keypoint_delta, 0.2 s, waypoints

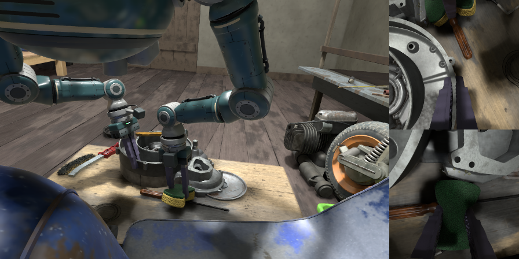R -18 444 584, 13 99 -10, 93 -15 -34, 31. L -152 402 659, 30 94 -16, -48 0 -88, 5. Camera 568, 2 39 92, 100 -6 0

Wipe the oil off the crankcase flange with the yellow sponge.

R501502499503499499494501502 L500500500502500502498500494
